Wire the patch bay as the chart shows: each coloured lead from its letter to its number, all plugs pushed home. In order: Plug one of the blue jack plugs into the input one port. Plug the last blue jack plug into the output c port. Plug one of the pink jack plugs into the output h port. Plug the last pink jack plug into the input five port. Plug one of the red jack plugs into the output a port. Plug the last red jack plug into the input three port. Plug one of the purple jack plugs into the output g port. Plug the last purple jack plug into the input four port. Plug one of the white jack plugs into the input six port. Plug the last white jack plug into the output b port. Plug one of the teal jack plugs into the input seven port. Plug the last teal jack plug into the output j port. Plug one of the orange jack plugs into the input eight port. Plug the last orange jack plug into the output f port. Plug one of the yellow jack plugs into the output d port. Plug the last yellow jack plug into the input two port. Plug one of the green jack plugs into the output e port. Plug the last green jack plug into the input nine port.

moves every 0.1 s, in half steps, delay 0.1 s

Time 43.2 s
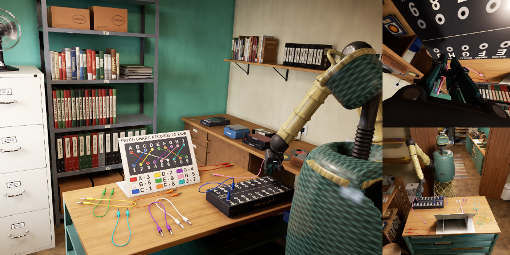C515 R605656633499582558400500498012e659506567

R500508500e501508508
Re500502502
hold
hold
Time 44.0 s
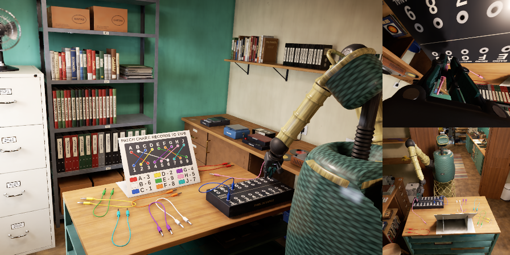C515 R605658633499582558400500498012e659508569

R498508498
R498508498
R498508498
R498506500
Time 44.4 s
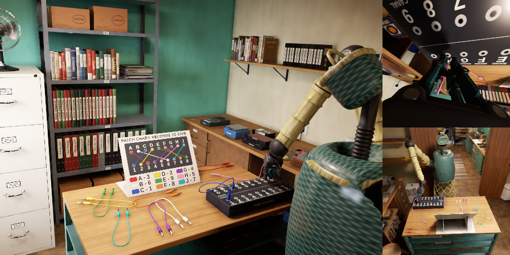C515 R605660632499582558400500498012e659509570

R500506500
R500506500
R500506498
R498506498
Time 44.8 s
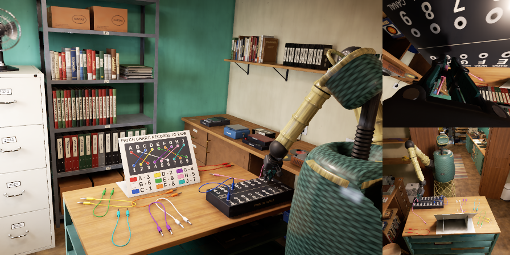C515 R605662633499582558400500498012e659510572

R498506498
hold
hold
hold
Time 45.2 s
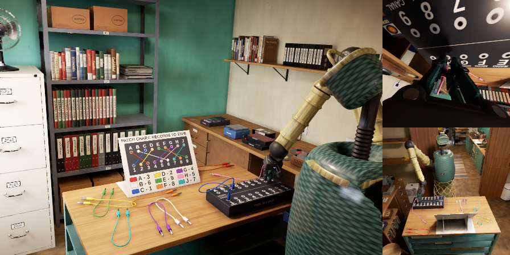C515 R605662632499581559400500498012e659510572

R500502500
R500498498
R498494498498500500500
R498492500
R499494504
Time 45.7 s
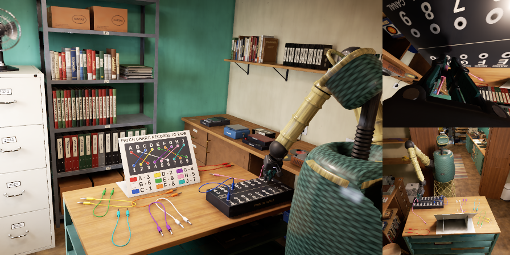C515 R604661632499582558400500498012e659509571

R501498506
R501504506
R500506502
R498506500
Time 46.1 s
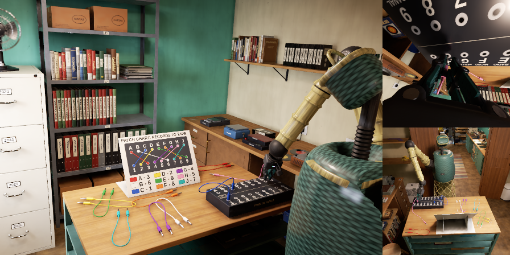C515 R605661634499582558400500498012e659510571

R498508498
R500510500
R500512500
hold
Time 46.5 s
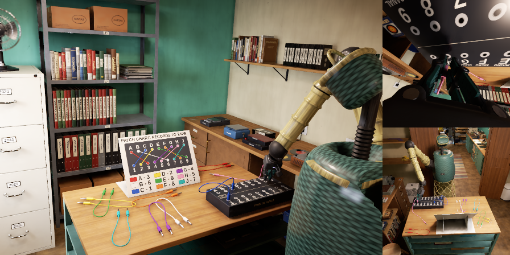C515 R605662633499581559400500498012e659511572

hold
hold
R500508500
R500502500
R500498500
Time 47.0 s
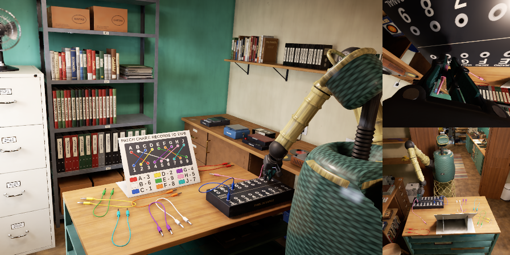C515 R605662633499581559400500498012e659510572

R498492500
R499494496
R500496490
R500498488
